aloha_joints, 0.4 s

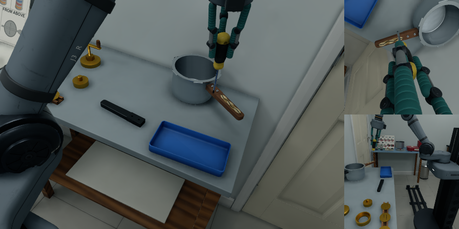R joints -15 42 29 58 -26 97 131, 634 -151 288, 22 -4 -98, 13 99 -1, 33. Torso joints 718. Base. Camera 66 -242 592, 68 23 -69, 41 -91 10
[-0.261, 0.725, 0.506, 1.015, -0.452, 1.689, 2.293, 0.26, 0.718, 0.000, 0.000, 0.000]

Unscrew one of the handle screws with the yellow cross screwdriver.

[-0.282, 0.733, 0.522, 0.979, -0.461, 1.702, 2.471, 0.00, 0.718, 0.000, 0.000, 0.000]
